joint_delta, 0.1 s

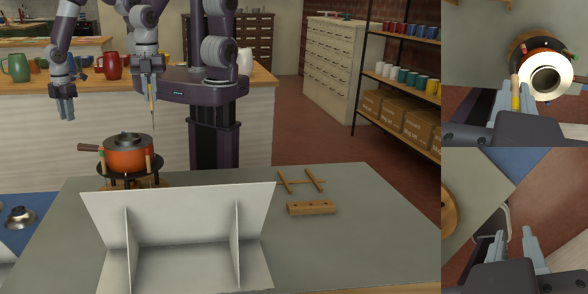R joints 13 15 36 103 0 26 -19, 387 -267 238, -1 0 -100, 10 -99 0, 25. L joints -8 -3 25 113 -1 44 44, 357 148 367, 0 1 -100, 58 -82 -1, 13. Torso joints 824. Base. Camera 1108 936 645, -75 -54 -38, -58 82 -1

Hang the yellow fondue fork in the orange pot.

R500500500500501500499500 L404469493522510517584487 B500500500
